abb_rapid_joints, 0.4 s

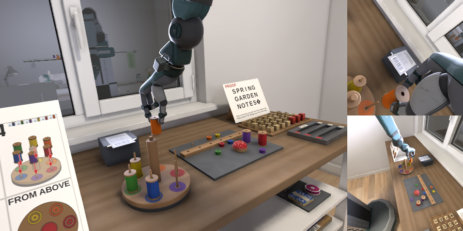R joints -22 66 94 -17 0, 606 238 174, 0 -1 -100, 92 38 0, 13, tips 15 27 124, 15 67 125, 6 44 63. Torso joints 863. Base. Camera 97 427 323, 87 -42 -26, -45 -89 -9
MoveAbsJ [-22.1,65.7,94.0,-16.6,-0.4], vmax, fine, tool0;
g_MoveTo 13.1;
Set_thumb [15.1,27.4,124.2];
Set_index [15.5,66.8,125.2];
Set_middle [6.1,44.2,62.8];
Set_torso [863.3];
Set_base [0.0,0.0,0.0];

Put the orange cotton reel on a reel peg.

MoveAbsJ [-22.7,65.9,93.3,-16.3,0.1], vmax, fine, tool0;
g_MoveTo 0.0;
Set_thumb [16.1,39.1,121.5];
Set_index [17.2,56.1,122.4];
Set_middle [6.1,44.3,62.6];
